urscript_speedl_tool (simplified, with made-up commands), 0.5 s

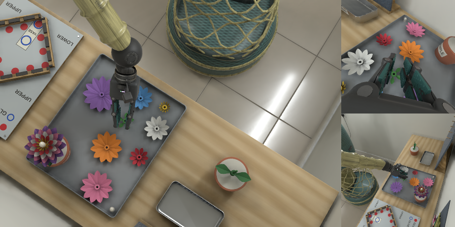R -142 1318 270, -11 72 -69, -99 0 15, 23. Camera 1382, 0 98 21, 100 0 0

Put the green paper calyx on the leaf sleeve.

speedl(in_tool([-0.014, -0.002, 0.017, 0.00, 0.00, 0.00]), a=5)
rq_move(203)
